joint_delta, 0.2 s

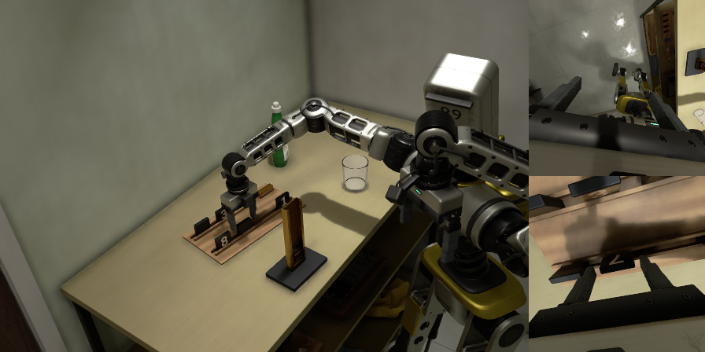R joints 108 67 -123 80 100 -75 78, 455 -466 61, 0 0 -100, -94 -35 0, 72. L joints -13 145 52 82 145 -115 37, 327 236 480, 0 0 -100, 0 -100 0, 110. Torso joints 467. Base. Camera 833 849 1158, -27 -78 -57, -92 39 -9

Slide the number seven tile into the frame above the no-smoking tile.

R488498499497499513499500
